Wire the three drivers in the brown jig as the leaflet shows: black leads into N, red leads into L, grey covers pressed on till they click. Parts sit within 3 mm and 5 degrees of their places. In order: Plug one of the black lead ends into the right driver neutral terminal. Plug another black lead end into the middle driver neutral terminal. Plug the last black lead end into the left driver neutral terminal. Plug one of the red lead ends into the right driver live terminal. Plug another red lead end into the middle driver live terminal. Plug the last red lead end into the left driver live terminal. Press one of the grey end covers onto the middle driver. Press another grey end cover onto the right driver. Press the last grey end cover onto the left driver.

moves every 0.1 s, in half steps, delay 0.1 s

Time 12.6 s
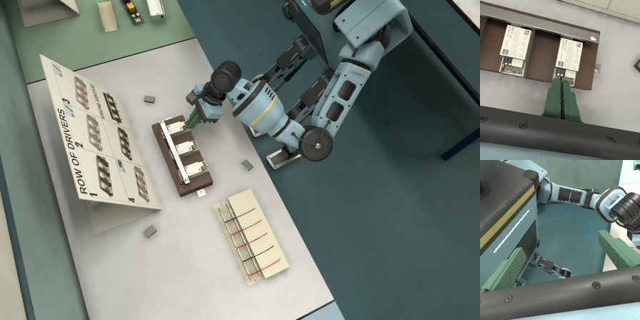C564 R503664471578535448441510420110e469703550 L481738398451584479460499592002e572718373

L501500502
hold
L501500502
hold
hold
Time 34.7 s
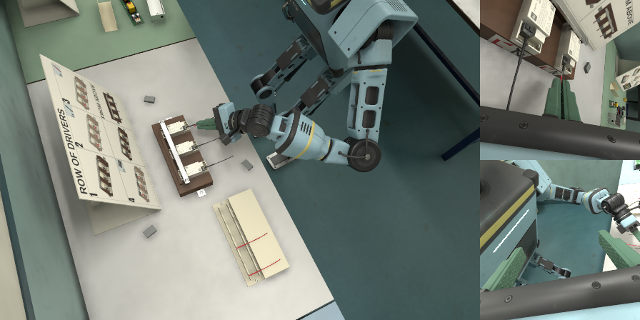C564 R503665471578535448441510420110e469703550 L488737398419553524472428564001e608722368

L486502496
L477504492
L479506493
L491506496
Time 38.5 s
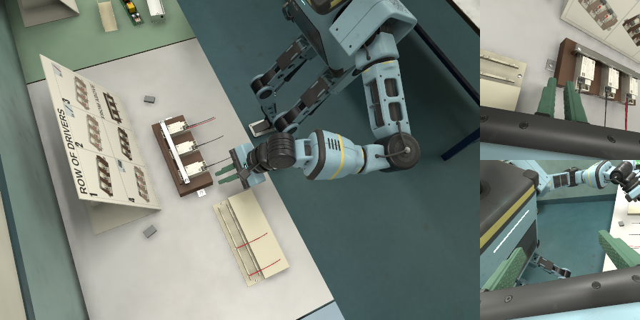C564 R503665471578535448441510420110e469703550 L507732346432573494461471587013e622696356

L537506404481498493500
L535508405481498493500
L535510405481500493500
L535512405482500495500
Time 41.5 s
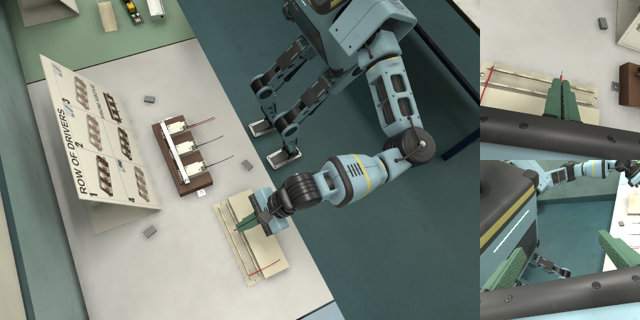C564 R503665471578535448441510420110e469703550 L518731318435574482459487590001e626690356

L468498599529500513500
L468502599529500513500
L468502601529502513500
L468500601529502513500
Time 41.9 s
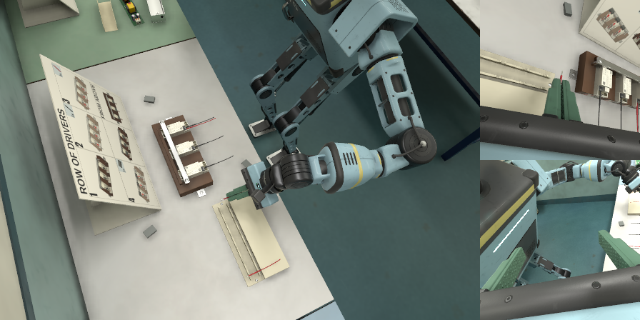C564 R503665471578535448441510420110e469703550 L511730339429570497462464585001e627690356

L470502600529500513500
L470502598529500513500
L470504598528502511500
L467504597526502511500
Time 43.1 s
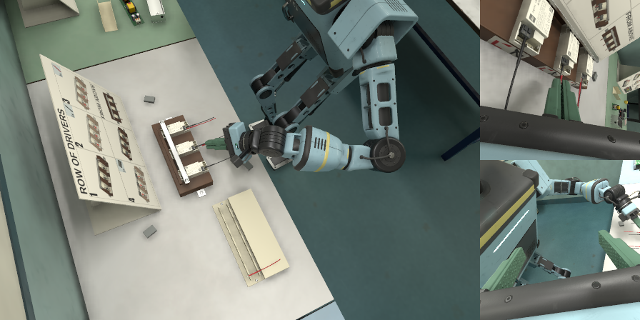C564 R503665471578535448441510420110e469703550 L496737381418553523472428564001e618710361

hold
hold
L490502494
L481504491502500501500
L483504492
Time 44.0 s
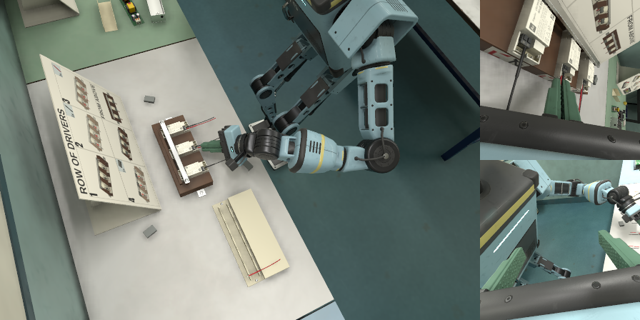C564 R503664471578535448441510420110e469703550 L492738380418552524472428563002e615712362

L483502492
L486500494
L493500496
L497500497
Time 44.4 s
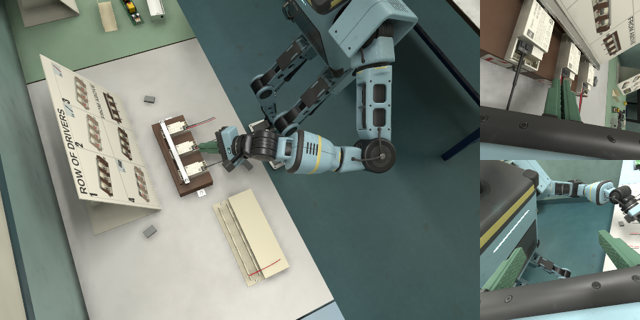C564 R503664471578535448441510420110e469703550 L490738379419553524472428563002e613713362

L502500499
hold
hold
hold
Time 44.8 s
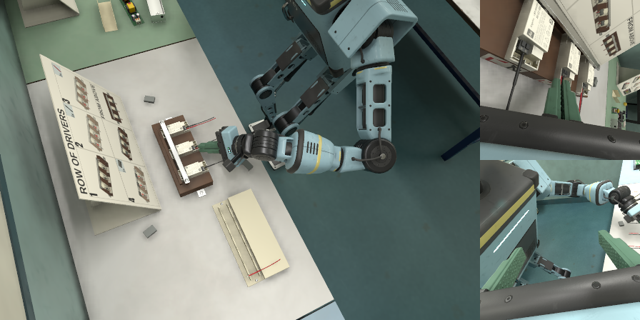C564 R503665471578535448441510420110e469703550 L490738379418552524472428563002e613713362

hold
hold
L501498498
hold
hold
L501498498500500500511
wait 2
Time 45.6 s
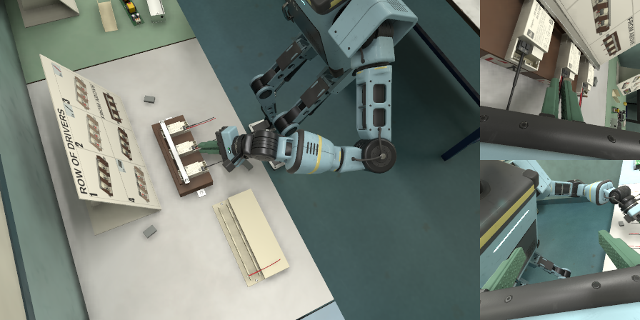C564 R503665471578535448441510420110e469703550 L491738379418552524472428563012e613713362

hold
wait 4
L501502502
hold
hold
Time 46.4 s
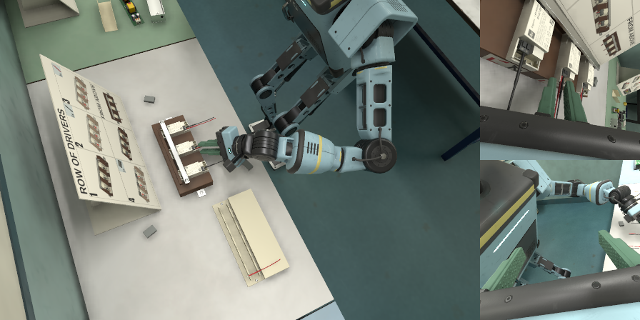C564 R503665471578535448441510420110e469703550 L491738379418552524472428563013e614713362

L498500501
hold
L500498500
L508492498
L515486496498500501500
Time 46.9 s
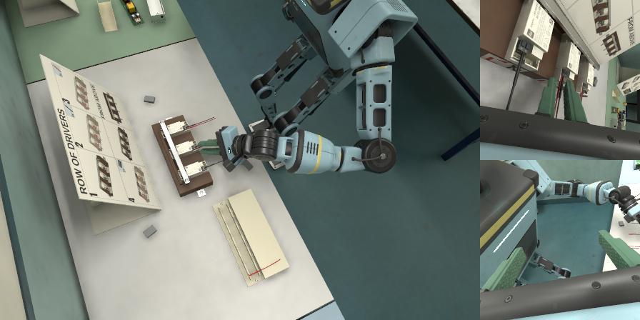C564 R503665471578535448441510420110e469703550 L491738379418552524472428563013e613713362

L521474492493500496500
L524464489487502491500
L524462476480502487500
L525470457475502484500
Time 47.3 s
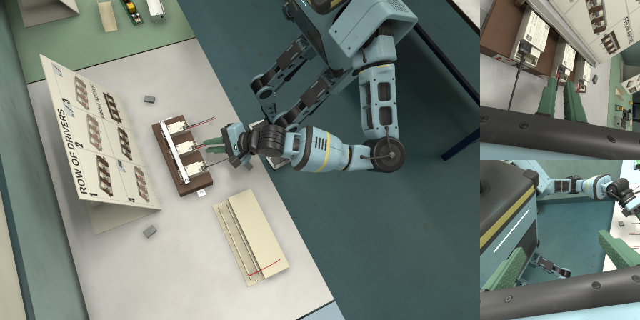C564 R503665471578535448441510420110e469703550 L496732377421557521470434568013e616708360

L528484432475500486500
L535498411478500490500
L537504404479500491500
L539506402479500493500
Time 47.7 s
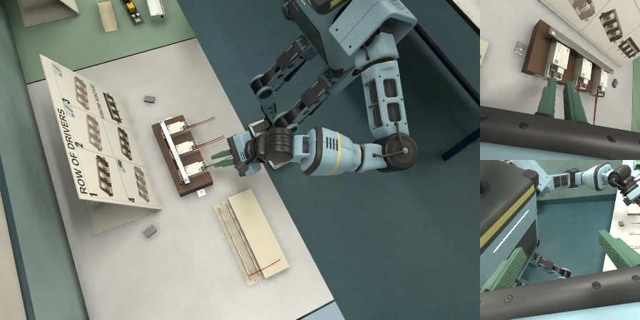C564 R503665471578535448441510420110e469703550 L503730358427568508464452580013e621697356

L537508402481500493500
L537508402481498493500
L537506402481498493500
L539506402481500493500
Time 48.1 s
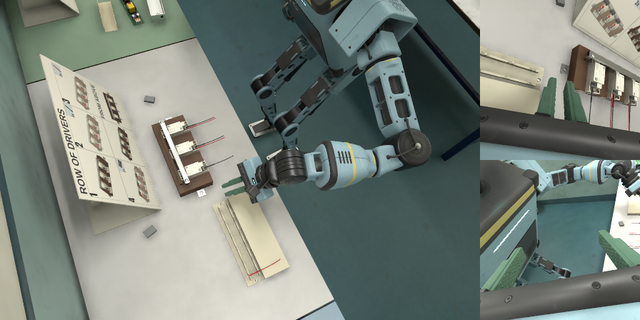C564 R503665471578535448441510420110e469703550 L511732337431572497461466586013e625692356

L537508402482500495500
L539508402482498495500
L537508402481498493500
L537506402481500493503e493498498
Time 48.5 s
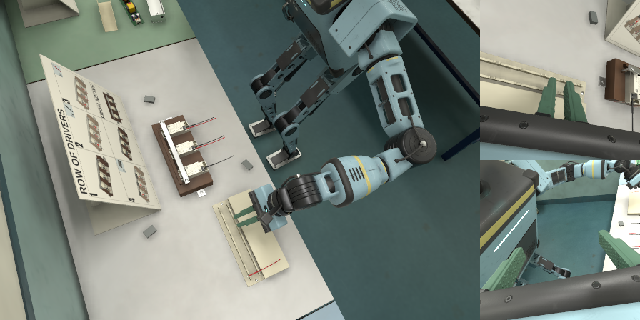C564 R503665471578535448441510420110e469703550 L519733318433574488460478589013e626690356

L537510404481500493500e489500497
L537514404481498493500
L532522416484498494500
L526532430486500496500
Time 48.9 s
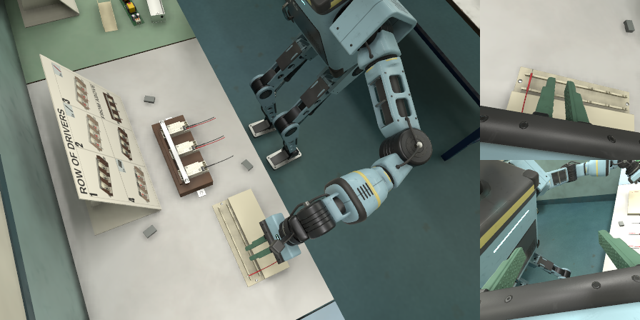C564 R503664471578535448441510420110e469703550 L526736296437575478459492591016e624691355

L514538454491500496500
L504538478
L500528494
L499516498
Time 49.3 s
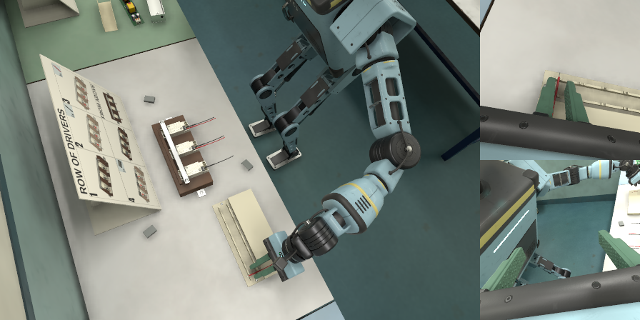C564 R503665471578535448441510420110e469703550 L529744288439575474459498591016e619696355

L500506500
hold
hold
L500500500500500500484
hold
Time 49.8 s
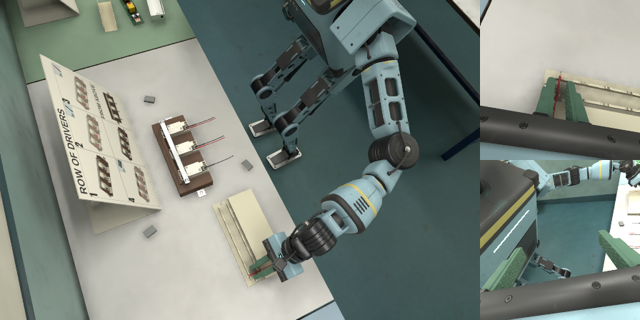C564 R503665471578535448441510420110e469703550 L529745288439574474459498591016e619697356

hold
hold
hold
hold
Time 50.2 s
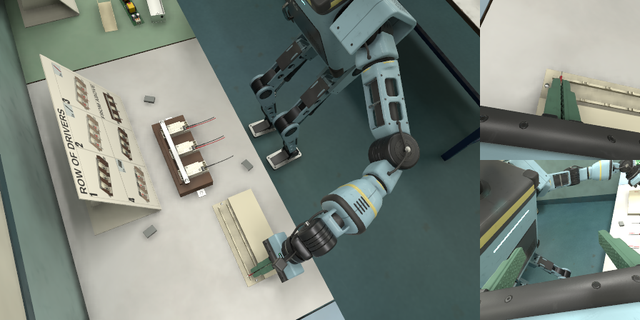C564 R503665471578535448441510420110e469703550 L529745288439574474459498591002e619696356

L499492502
L499480502
L497458505
L497442511502500501500
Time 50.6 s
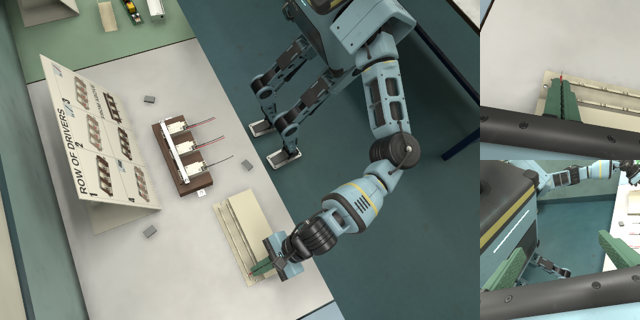C564 R503665471578535448441510420110e469703550 L529740288439574474459498591002e620695355

L487440541512500505500
L477452571521500509500
L471472589526500511500
L468488599529502513500
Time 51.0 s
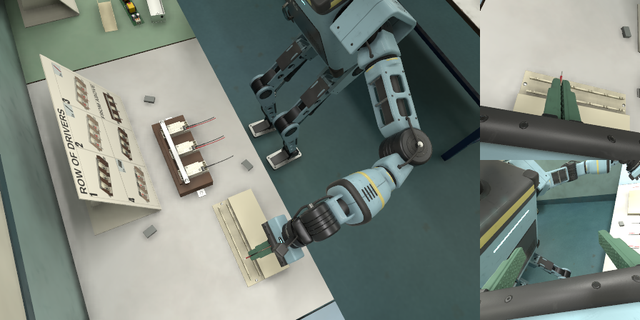C564 R503665471578535448441510420110e469703550 L525730302435574483459484590002e625689355

L468498601529502513500
L468500601529502513500
L468500601529502513500
L468500601529502513500
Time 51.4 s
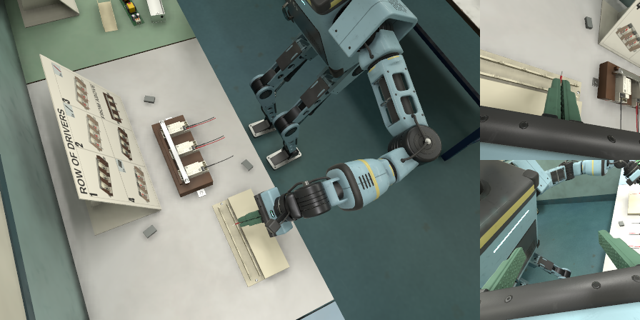C564 R503665471578535448441510420110e469703550 L519730321429570498462464585002e628688356

L468502601529502513500
L469502602528502511500
L468504601528500511500
L468506599528500511500
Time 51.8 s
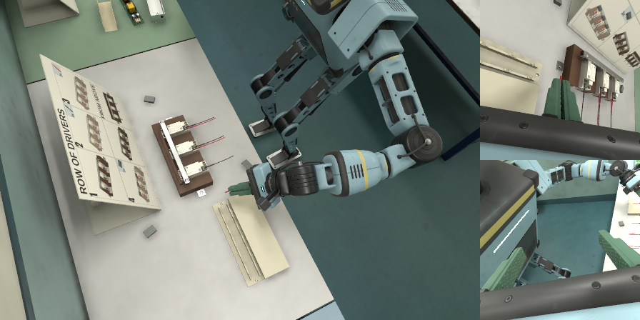C564 R503665471578535448441510420110e469703550 L512730344423563513466444575002e630689356

L469514588526502511500
L471520573519502509500
L474528549512500505500
L480532526507500502500
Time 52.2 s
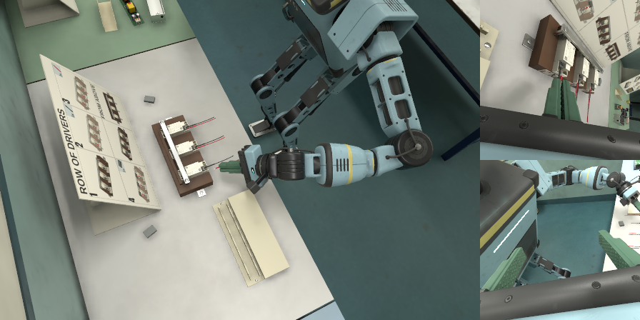C564 R503665471578535448441510420110e469703550 L506733362419554523471429565002e628695357

L489524512
L495512504
L498504501
L500502500
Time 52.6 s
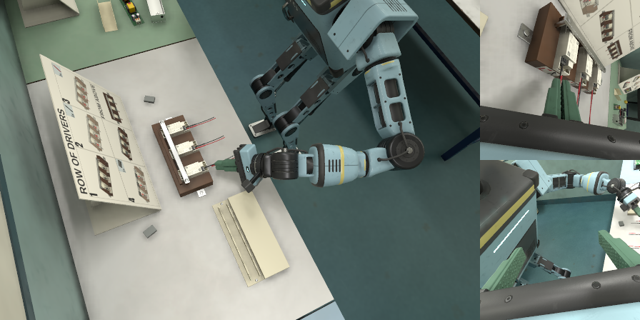C564 R503665471578535448441510420110e469703550 L503737364419553524472428563002e625700358

hold
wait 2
L490504494
L483508490
L485508492
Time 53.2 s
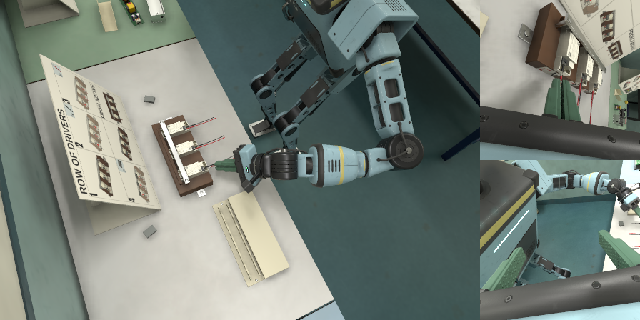C564 R503665471578535448441510420110e469703550 L502738364419553524472428563002e624701358

L491506496
L491502496
L488500495
L486500494
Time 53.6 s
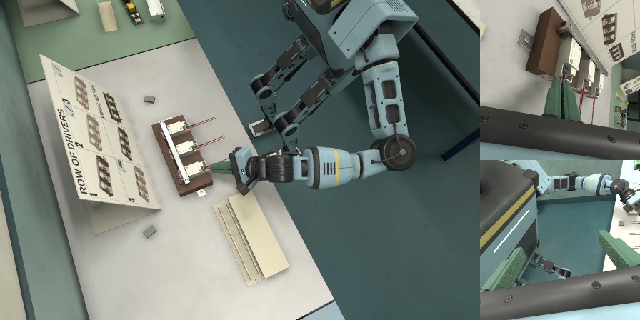C564 R503664471578535448441510420110e469703550 L500739362419553524472428563002e621704359

L483500492
hold
hold
L499500498
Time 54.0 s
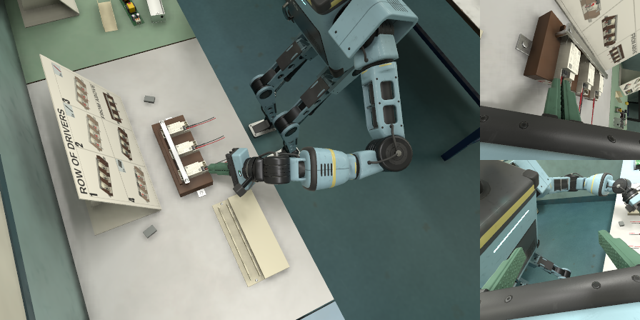C564 R503665471578535448441510420110e469703550 L498739362419553525472428563002e619705359

L502500501
hold
L502500501
hold
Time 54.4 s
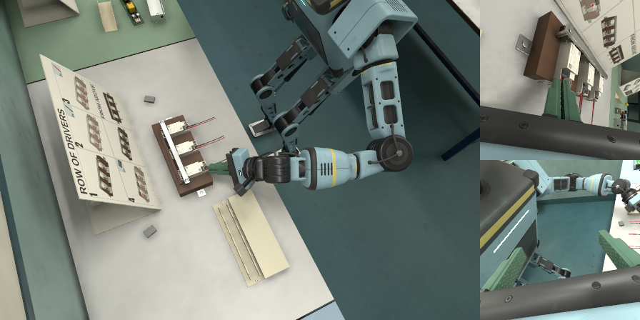C564 R503665471578535448441510420110e469703550 L498739362419553524472428563002e620704359

hold
L502500501500500500511
hold
hold
hold
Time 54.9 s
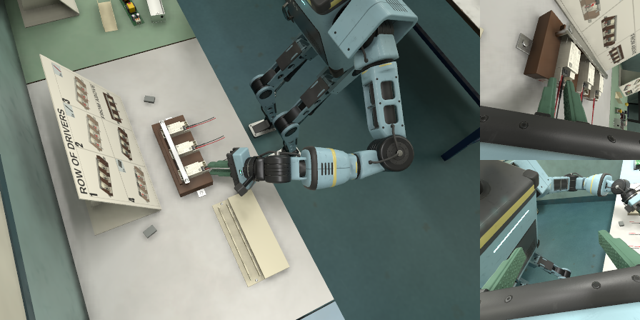C564 R503665471578535448441510420110e469703550 L499739362419553524472428563013e620704359

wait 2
L509492495
L517482493
L523472493493500496500
L524466495487502491503
